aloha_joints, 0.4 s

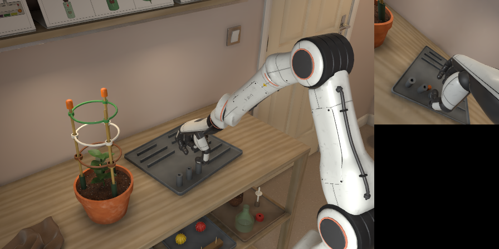R joints 17 24 113 59 13 -77, 669 -128 74, 3 0 -100, 100 -3 3, 23, tips 24 35 155, 24 97 156, 9 62 105, -14 57 94, -30 55 85. Torso joints 526. Camera -91 653 887, 61 -60 -52, -70 -71 1
[0.303, 0.416, 1.973, 1.024, 0.228, -1.345, 0.17, 0.024, 0.035, 0.155, 0.024, 0.097, 0.156, 0.009, 0.062, 0.105, -0.014, 0.057, 0.094, -0.030, 0.055, 0.085, 0.526]

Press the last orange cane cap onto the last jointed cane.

[0.307, 0.478, 1.970, 1.393, 0.202, -1.710, 0.17, 0.024, 0.035, 0.155, 0.023, 0.097, 0.156, 0.009, 0.062, 0.105, -0.014, 0.057, 0.094, -0.030, 0.055, 0.084, 0.526]
